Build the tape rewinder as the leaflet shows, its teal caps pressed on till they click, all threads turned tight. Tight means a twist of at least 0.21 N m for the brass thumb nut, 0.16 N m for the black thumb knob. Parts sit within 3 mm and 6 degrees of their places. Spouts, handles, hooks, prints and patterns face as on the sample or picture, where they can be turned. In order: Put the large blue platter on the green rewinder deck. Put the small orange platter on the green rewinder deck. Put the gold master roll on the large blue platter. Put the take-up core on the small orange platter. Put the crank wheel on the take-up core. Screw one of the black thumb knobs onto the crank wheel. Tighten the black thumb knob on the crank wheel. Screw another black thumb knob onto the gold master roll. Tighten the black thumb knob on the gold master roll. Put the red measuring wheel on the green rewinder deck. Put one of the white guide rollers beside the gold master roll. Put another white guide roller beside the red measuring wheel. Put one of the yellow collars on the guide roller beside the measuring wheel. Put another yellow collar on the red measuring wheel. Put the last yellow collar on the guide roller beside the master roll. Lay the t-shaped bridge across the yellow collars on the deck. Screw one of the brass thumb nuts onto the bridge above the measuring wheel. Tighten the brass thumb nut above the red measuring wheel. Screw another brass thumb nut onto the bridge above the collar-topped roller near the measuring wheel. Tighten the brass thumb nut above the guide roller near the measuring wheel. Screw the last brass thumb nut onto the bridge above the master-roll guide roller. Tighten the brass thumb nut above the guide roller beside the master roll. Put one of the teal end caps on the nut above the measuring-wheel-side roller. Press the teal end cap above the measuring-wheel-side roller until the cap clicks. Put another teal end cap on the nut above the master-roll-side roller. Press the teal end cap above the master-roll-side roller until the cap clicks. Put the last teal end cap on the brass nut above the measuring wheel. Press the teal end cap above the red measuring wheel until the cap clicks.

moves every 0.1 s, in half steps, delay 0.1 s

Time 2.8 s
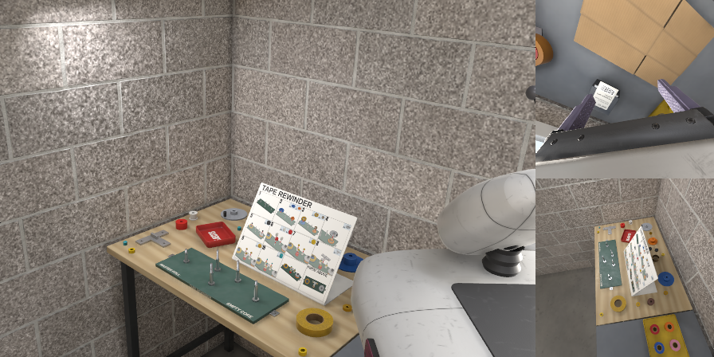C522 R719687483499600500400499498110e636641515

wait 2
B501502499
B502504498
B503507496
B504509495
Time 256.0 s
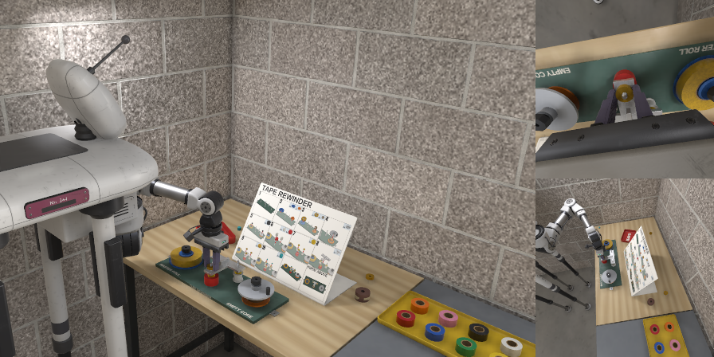C522 R462731637500600500435500576028e376664663

R499504498500620500500
R499504498500606500500
R500504500501584502500
R500502500501550502500
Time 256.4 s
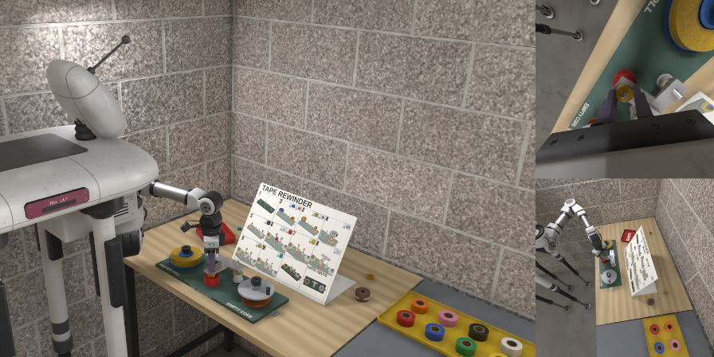C522 R462731637500600500495500600028e376665663

hold
R500502500500504500500
hold
hold
R500504500500500500510
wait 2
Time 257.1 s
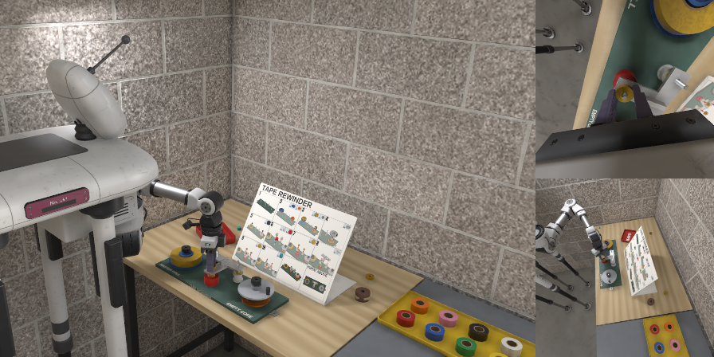C522 R462731637500600500510500600028e376665663

hold
hold
R499498498
R500498500500478500500
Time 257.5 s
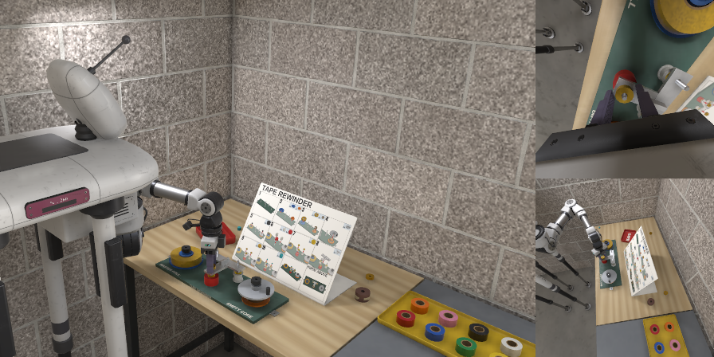C522 R462731637500600500510500600038e376665663

R500500500500434500500e500500500
R500500500500398500500
R500500500500384500500
R500500500500380500500
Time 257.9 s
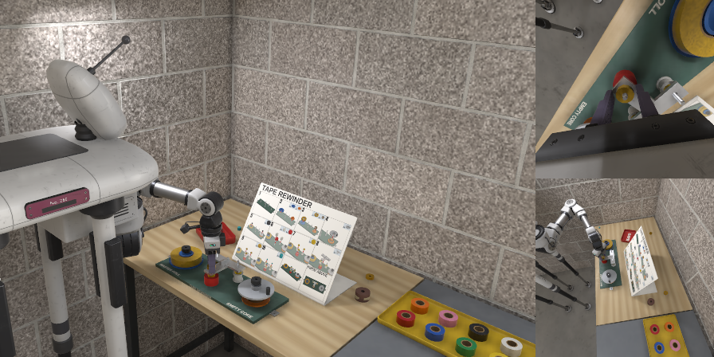C522 R462731637500600500463500593038e376665663

R500500500500380500500e503498500
R500500500500380500500
R500500500499380498500
R500500500499378498500
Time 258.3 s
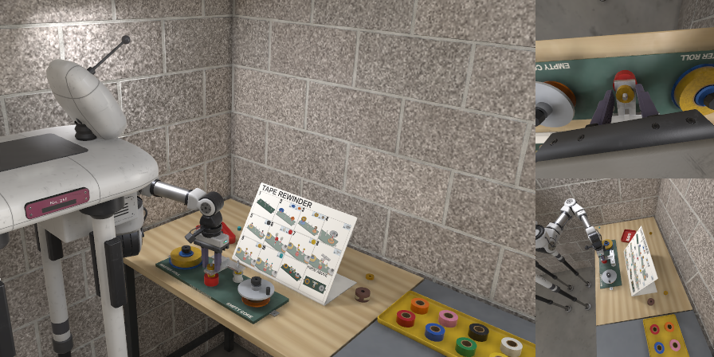C522 R462731637500600500406500535038e377664663

R500500500500378500500
R500500500500380500500
R500500500500380500500
R500500500499380498500
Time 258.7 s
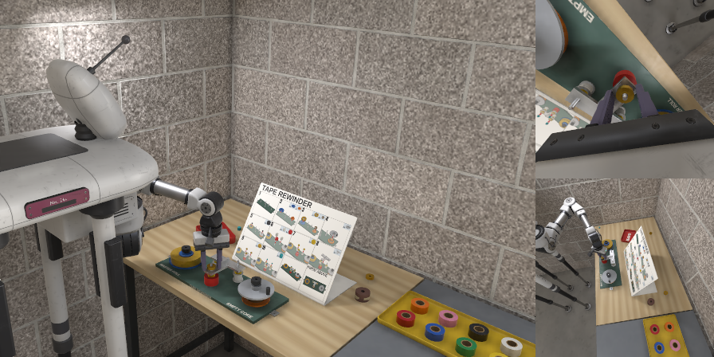C522 R462731637500600500407500464038e377662663

R500500500499380498500e499498498
R500500500500378500500
R500500500500378500500
R500500500500380500500
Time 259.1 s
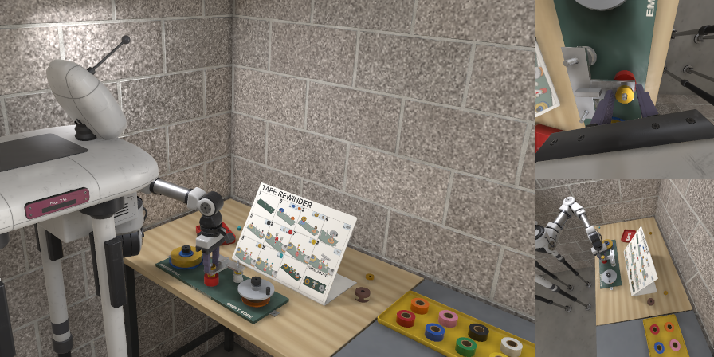C522 R462731637500600500464500407038e377661662

R500500500499380498500
R500500500499380498500
R500500500500378500500e500494500
R500500500500380500500
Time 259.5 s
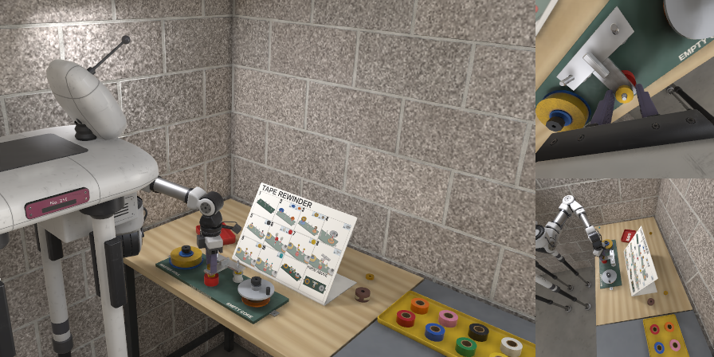C522 R462731637500600500544500410038e377658662

R500500500500380500500
R500500500500380500500
R500500500500378500500
R500500500499378498500
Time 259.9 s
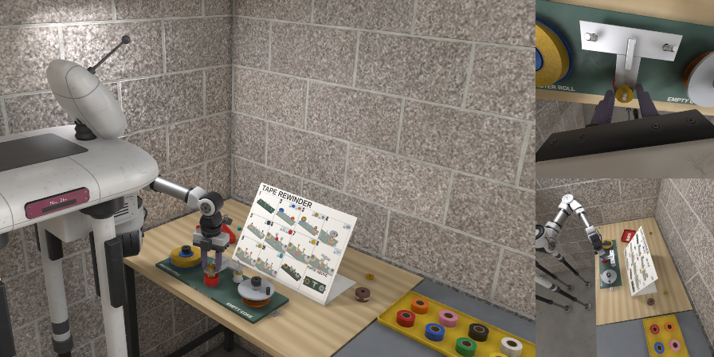C522 R462731637500600500598500483038e378655662

R500500500499380498500
R500500500500382500500
R500500500500386500500e502490499
R500500500500412500500
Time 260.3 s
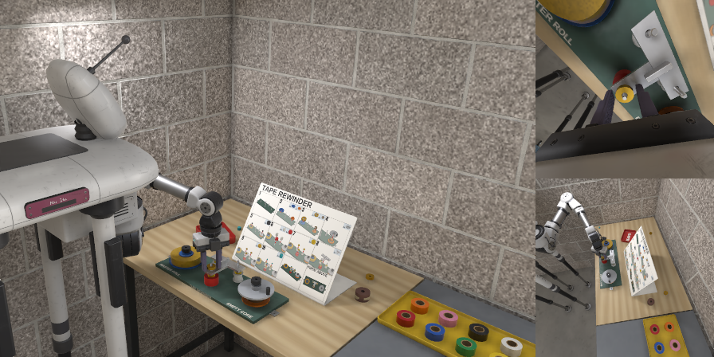C522 R462731637500600500580500561038e378652661

R500500500500454500500
hold
hold
R500500500500500500462
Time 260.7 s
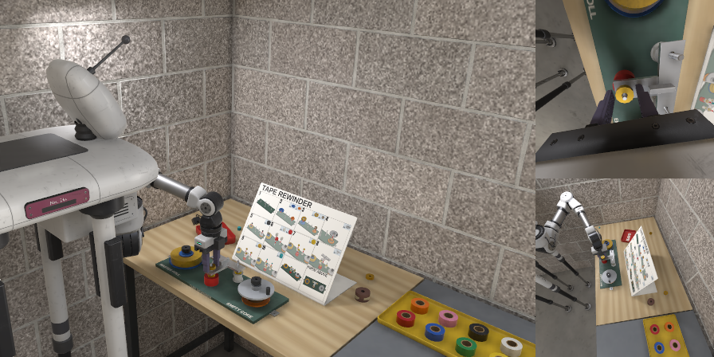C522 R462731637500600501558500581038e378651661

hold
hold
hold
hold
hold
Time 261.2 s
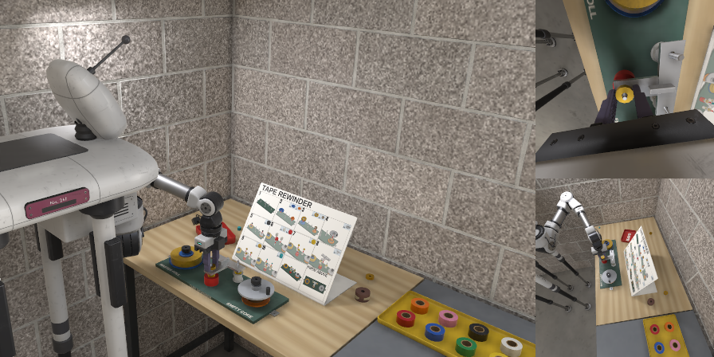C522 R462731637500600501558500582028e378651661

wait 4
R500500500500532500500
R500500500500566500500
R500500500500596500500
R500500500500610500500
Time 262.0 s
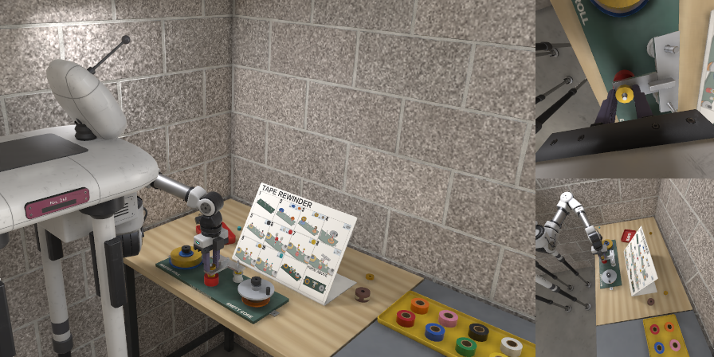C522 R462731637500600500574500568028e378652661

R500500500500618500500
R500500500500620500500
R500500500500620500500e497520503
R500500500500622500500
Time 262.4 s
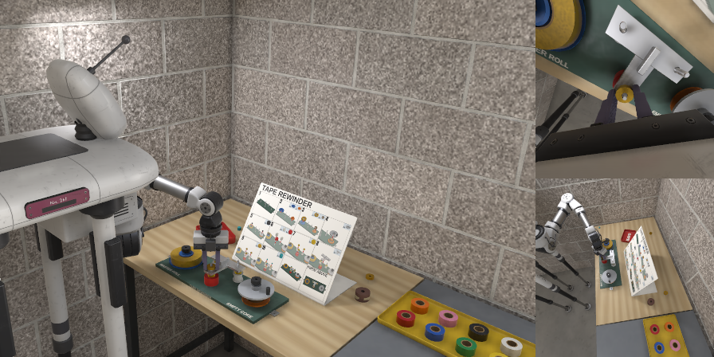C522 R462731637500600500600500496028e377654662

R500500500501622502500
R500500500501620502500
R500500500500620500500
R500500500500620500500
